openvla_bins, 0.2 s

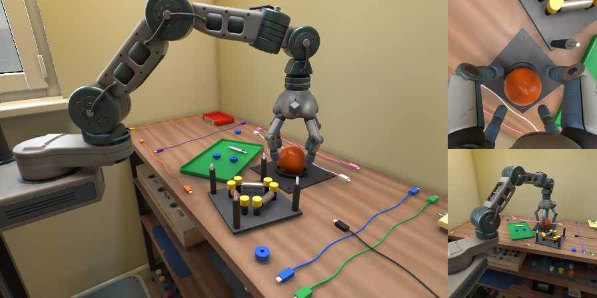R 181 2 703, 4 92 38, -49 -32 81, 95, tips 0 -57 157, 57 0 158, 0 57 157, -57 0 157. Base. Camera 345, -3 -92 -38

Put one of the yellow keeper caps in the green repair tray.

127 116 122 128 130 129 152 128 128 128 128 128 128 128 128 128 128 128 128 128 128 128
